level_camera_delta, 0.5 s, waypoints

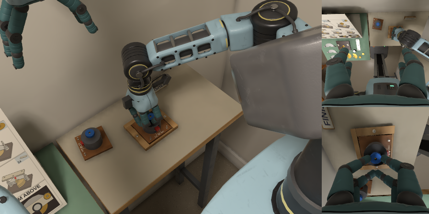R -72 701 517, 1 100 0, 60 0 -80, 18, tips 19 -16 130, 19 18 131, -19 5 126, -19 -5 126. L -193 319 407, 0 100 0, 78 0 62, 112, tips 19 66 131, 19 -66 131, -19 -66 131, -19 66 131. Base. Camera 765, -3 78 62, 100 4 0

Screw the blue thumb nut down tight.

R498500516500603500485t499531481i500454465m500469475r500531475 L500500500500500500500 B500500500
